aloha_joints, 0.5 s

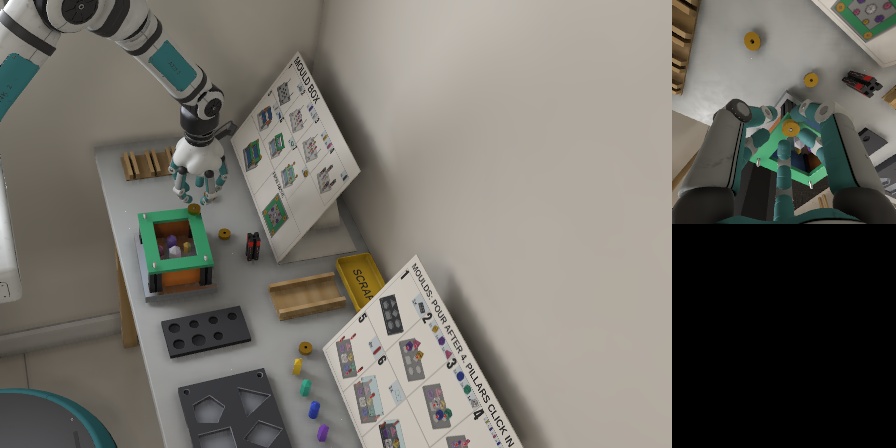R joints -23 39 106 0 35 136, 537 202 133, 0 -1 -100, -39 -92 0, 38, tips 0 -27 147, 26 -8 146, 16 22 147, -15 22 147, -26 -8 146. Torso joints 780. Base. Camera 204 -952 1335, 36 60 -72, 92 -36 15
[-0.401, 0.685, 1.850, -0.008, 0.606, 2.381, 0.24, 0.000, -0.027, 0.147, 0.026, -0.008, 0.146, 0.016, 0.022, 0.147, -0.015, 0.022, 0.147, -0.026, -0.008, 0.146, 0.780, 0.000, 0.000, 0.000]

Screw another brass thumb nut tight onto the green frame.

[-0.435, 0.750, 1.746, -0.001, 0.647, 1.555, 0.24, 0.000, -0.027, 0.147, 0.026, -0.008, 0.147, 0.016, 0.023, 0.147, -0.016, 0.022, 0.147, -0.027, -0.009, 0.147, 0.780, 0.000, 0.000, 0.000]
